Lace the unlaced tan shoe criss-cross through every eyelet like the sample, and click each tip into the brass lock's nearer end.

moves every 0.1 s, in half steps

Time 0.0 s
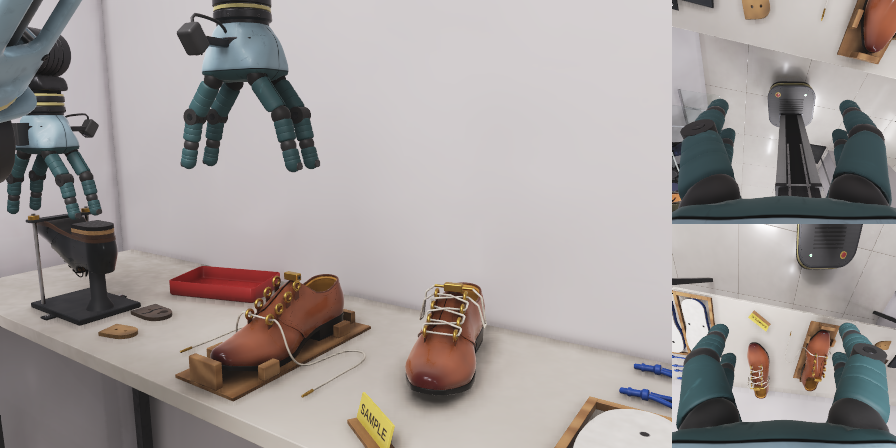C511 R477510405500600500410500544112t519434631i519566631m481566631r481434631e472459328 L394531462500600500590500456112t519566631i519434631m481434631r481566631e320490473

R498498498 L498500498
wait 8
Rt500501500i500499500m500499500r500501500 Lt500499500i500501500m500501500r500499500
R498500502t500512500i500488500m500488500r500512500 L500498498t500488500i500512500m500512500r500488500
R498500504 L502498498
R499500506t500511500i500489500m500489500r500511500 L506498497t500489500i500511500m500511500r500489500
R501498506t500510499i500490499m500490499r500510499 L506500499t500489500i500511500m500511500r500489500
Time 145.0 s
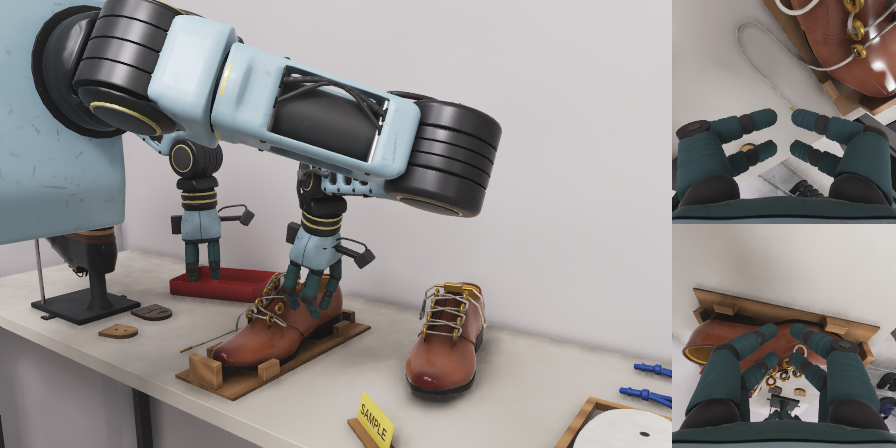C511 R488572469484595528452518414011t519486631i519514631m481514631r481486631e524511382 L441572493501600501529500404011t519514609i519486609m481486609r481514609e380477517

L482558498502386496500e481574512
Re500498502 L485562495502408496500e463616512
L488564497502438498500e458630504
L490564501502464498500e468612497
L492548503e483570494
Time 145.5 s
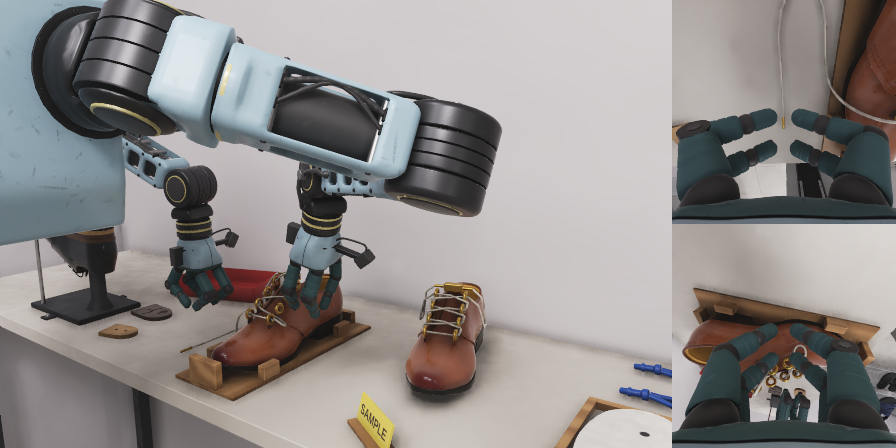C511 R488572469484595528452518414011t519486631i519514631m481514631r481486631e524510382 L439584493502600502578500438011t519514609i519486609m481486609r481514609e374497519

L496528500
hold
hold
hold
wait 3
R496500500
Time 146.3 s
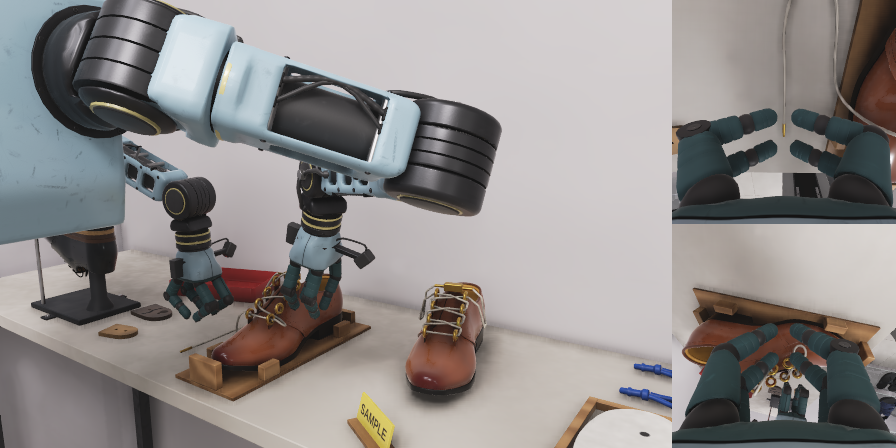C511 R488572469484595528452517414011t519486631i519514631m481514631r481486631e524510383 L439588493502600503580500440011t519514609i519486609m481486609r481514609e373501518

hold
hold
hold
L498510498
L498524500
L498542500500498500500
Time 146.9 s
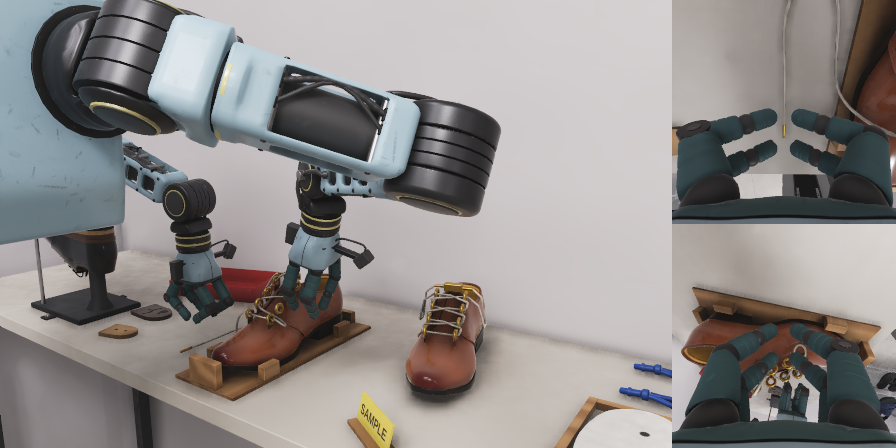C511 R488573469484595528452517414011t519486631i519514631m481514631r481486631e524510383 L439589493502600503580500440011t519514609i519486609m481486609r481514609e373502518

L498554500
L498556500
L498548500
L498536498
L498522498
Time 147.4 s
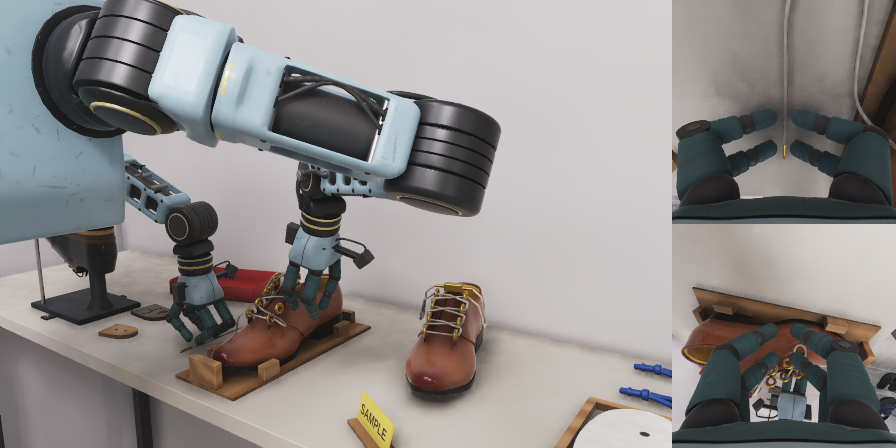C511 R488573469484595528452517414011t519486631i519514631m481514631r481486631e524510383 L439599494502600503580500440011t519514609i519486609m481486609r481514609e375508516

L500512498
hold
hold
hold
Lt500495500i500505500m500505500r500495500
hold
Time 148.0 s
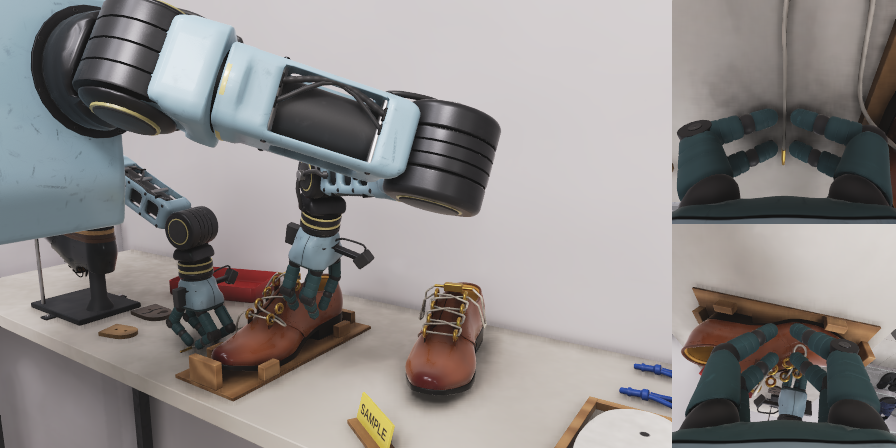C511 R488573469484595528452517414011t519486631i519514631m481514631r481486631e524510383 L439601493502600503580500440008t519512609i519488609m481487609r481512609e376508516

Lt500495500i500505500
Lt500495500i500505500m500504501r500496501
Lt500495500i500505500m500504501r500496501
L498502500m500504501r500496501
L498504500t500499499i500501499m500501500r500499500
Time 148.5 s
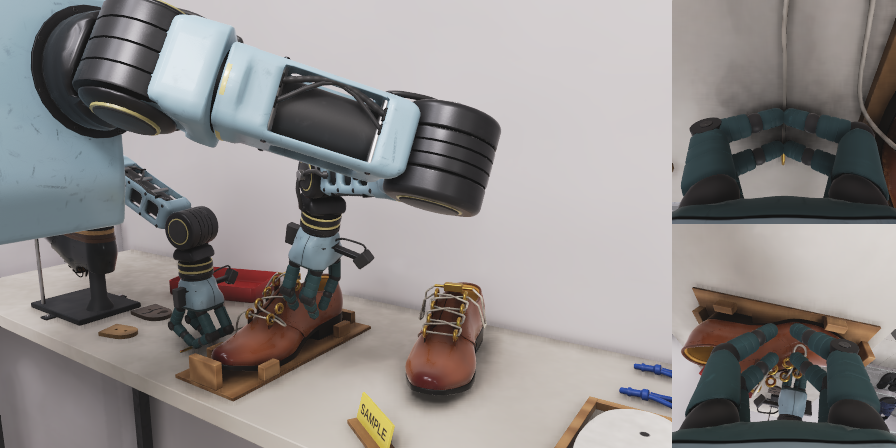C511 R488572469484595528452518414011t519486631i519514631m481514631r481486631e524510383 L439601494502600503580500440000t519506610i519493610m481493609r481506609e376508516

Lt500497497i500505496m500504497r500496497
Lt500494495i500510493m500508494r500492494
Lt500492493i500513490m500511491r500489491
Lt500492494
Li500511491m500510493
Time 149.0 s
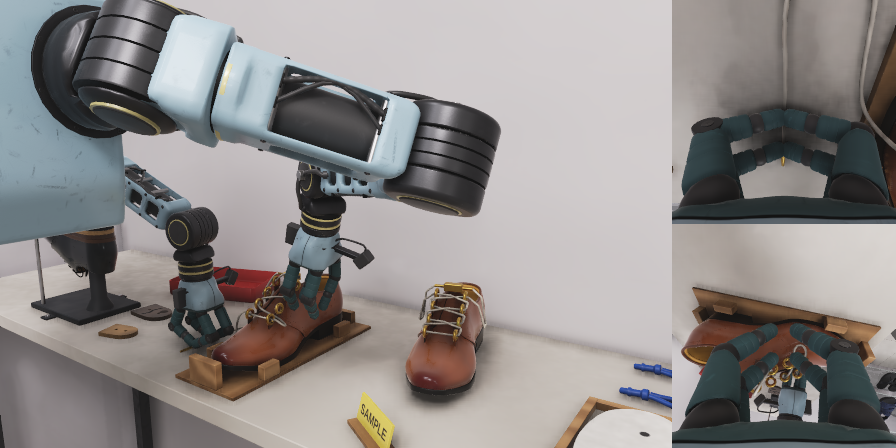C511 R488573469484595528452517414011t519486631i519514631m481514631r481486631e524510383 L439601494502600503580500440000t519505608i519495609m481494607r481505607e376509516

Lr500490493
hold
hold
R498502500 L498492498
R498504500 L498482498
R498506500 L498472498
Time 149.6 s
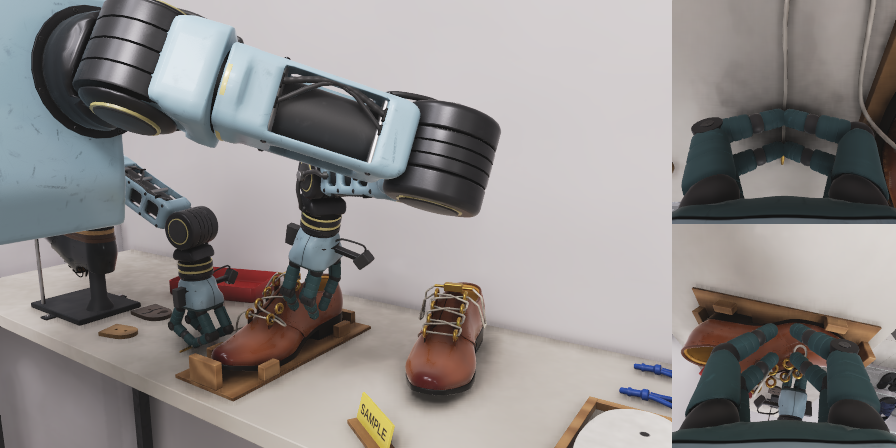C511 R488573469484595528452517414011t519486631i519514631m481514631r481486631e524511383 L439600494502600503580500440000t519505608i519495609m481494608r481505608e375508516

R498508498 L498466498500504500500m500510492r500490492
R498508498 L500462500500518502500
R496508500 L502460502498538502500
R496508500 L502450504496564504500
R496508500 L505442506496586504500e505458508
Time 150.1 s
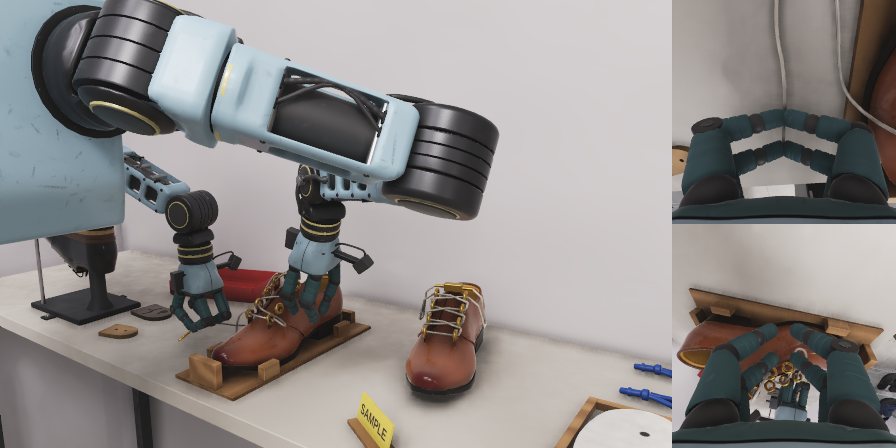C511 R488575469484595528452517414011t519486631i519514631m481514631r481486631e523511383 L439593494502600502569500427000t519505608i519495609m481494608r481505608e374504517

R498508500 L506442503496604504500e507456507
R498508500 L508446501498614502500e511458505
R498508498 L510452499498620502500e512466503
R498508498 L510456499500624502500e510464503
L510458497500626500500
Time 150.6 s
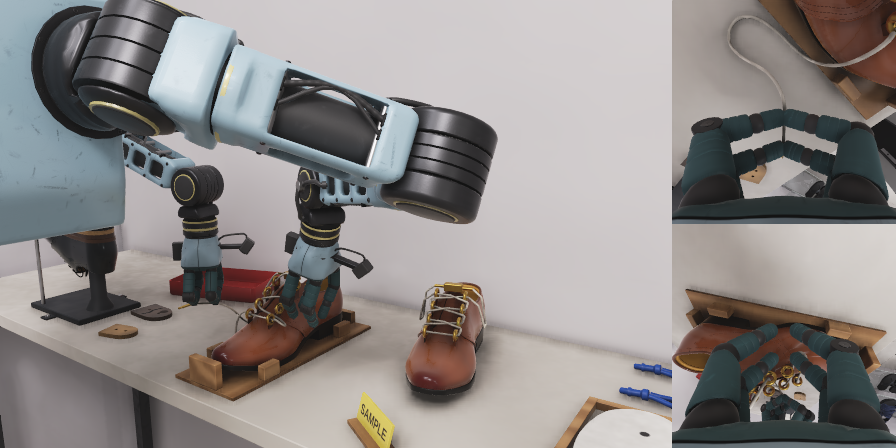C511 R488576470484595528452517414011t519486631i519514631m481514631r481486631e523512384 L441582494500600500498500400000t519505608i519495609m481494608r481505608e375496519

L508460497500626500500
L504460500500626500500
L502462500500626500500e502470502
L502466498500626500500
L503472494500626502500
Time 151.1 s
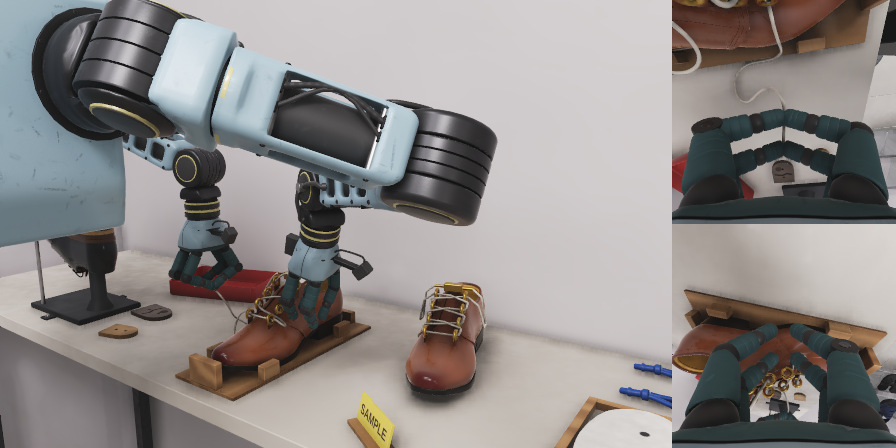C511 R488577470484595528452517414011t519486631i519514631m481514631r481486631e523513384 L442575494501600500422500437000t519505608i519495609m481494608r481505608e376490519

L505478493500628502500
L509480493500628500500
L510482497500628500500e514488497
L510484497500626500500e516484496
L512486495504624502500
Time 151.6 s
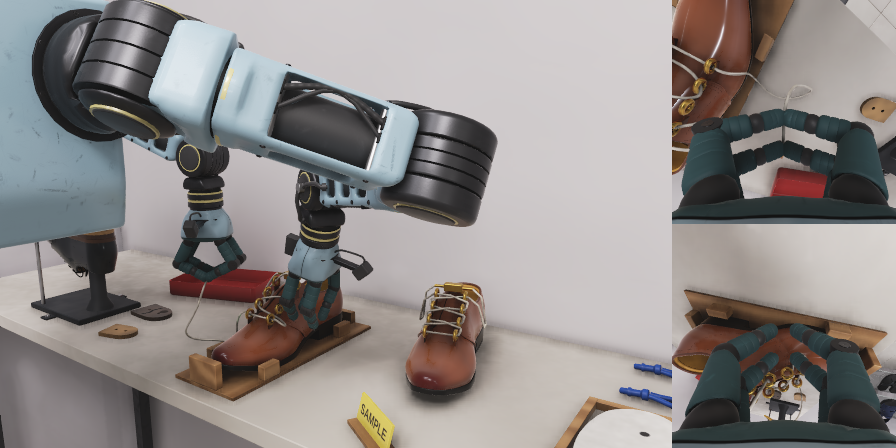C511 R488577470484595528452517414011t519486631i519514631m481514631r481486631e523513384 L444571494500600500402500520000t519505608i519495609m481494608r481505608e377487518

L517488490510624499500
L522492478520620498500
L529496469528618495500e547484487
L534500462532616495500e553480485
L538500460534614499500e560478480
